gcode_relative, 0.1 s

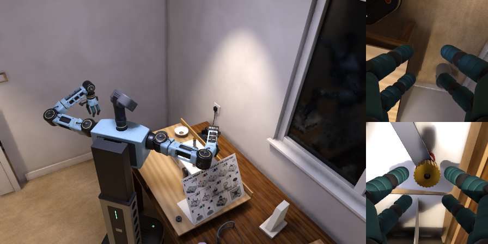R 327 -506 233, 0 0 -100, 79 -61 0, 37, tips 19 -27 131, 19 26 131, -19 26 131, -19 -26 131. L 331 371 399, 0 0 -100, 49 87 0, 28, tips 19 22 131, 19 -22 131, -19 -21 131, -19 21 131. Base. Camera -1129 -682 1607, 77 20 -60, 27 -96 3

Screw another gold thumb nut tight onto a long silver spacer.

T1 G91 G1 X3.5 Y-1.0 Z-0.2 A0.1 B0.0 C11.5 S36.3
T2 G91 G1 X0.0 Y0.0 Z0.0 A0.0 B0.0 C0.0 S27.9
